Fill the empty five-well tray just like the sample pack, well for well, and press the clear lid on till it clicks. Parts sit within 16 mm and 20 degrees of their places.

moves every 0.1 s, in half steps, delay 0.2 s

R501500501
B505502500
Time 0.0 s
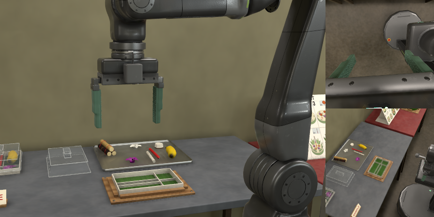C512 R482545425500600500593500537110e572469439

B517505500
B531510500
B543514499
B548516499
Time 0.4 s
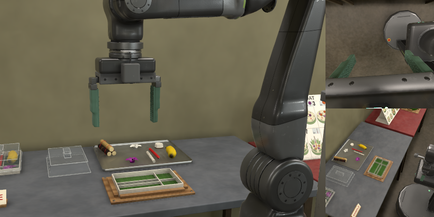C512 R476545433500600500593500537110e567469444

B547516499
B540514500
B527509500
B512504500
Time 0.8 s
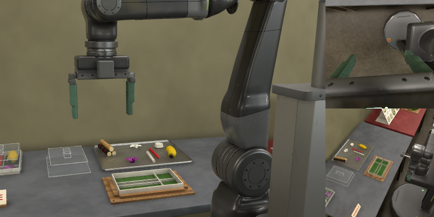C512 R463545448500600500593500537110e554469461

hold
hold
hold
hold
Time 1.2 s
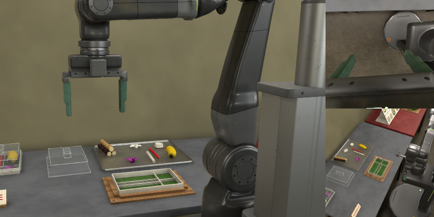C512 R462545450500600500593500537110e552469463

R505508526500500500460
R511518553500500500460
R515528581500500500460
R519534600
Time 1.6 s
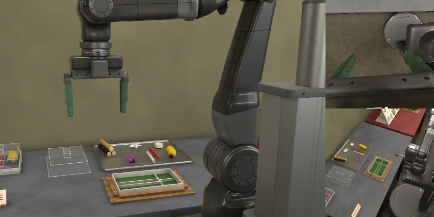C512 R463548458500600500593500537109e553469463

R521538611500500500460
R521540614500500500460
R521540614503502500460
R522540615503502500477
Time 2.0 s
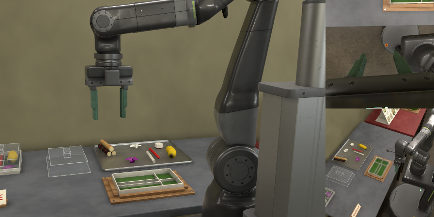C512 R467556482500600499593500537028e553469460

R522540615
R521540614
R521540614
R522540615
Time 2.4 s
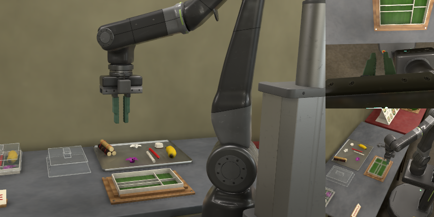C512 R471564504500600499593501536016e544468460

R522540615
R521540614
R521540614
R520540615
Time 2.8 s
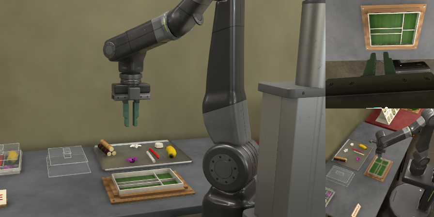C512 R476573529500600499593501536016e531469470

R521540614
R521540614
R521540614
R521540614
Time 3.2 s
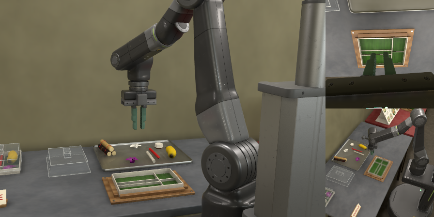C512 R480582554500600499593501536016e520474487

R521540614
R521540614
R520540613
R521540611503502500500
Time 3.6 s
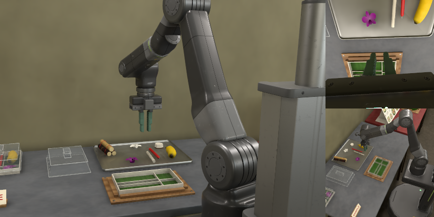C512 R485592582500600499593501536016e513483506

R521538608
R519536603
R514530580
R511520556
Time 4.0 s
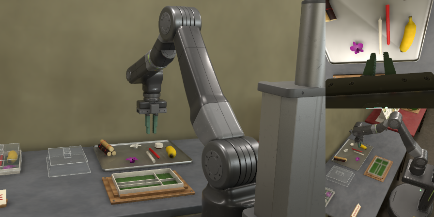C512 R489599603500600499594500535016e511496525

R505508528
hold
hold
R500498497500500500500
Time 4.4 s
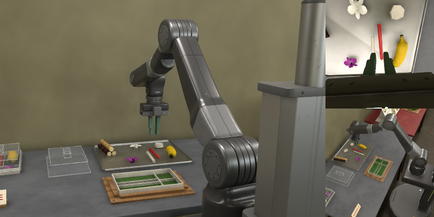C512 R491602611500600500594500535016e510501531

hold
R502502496
R506512486
R511526474
R517546460
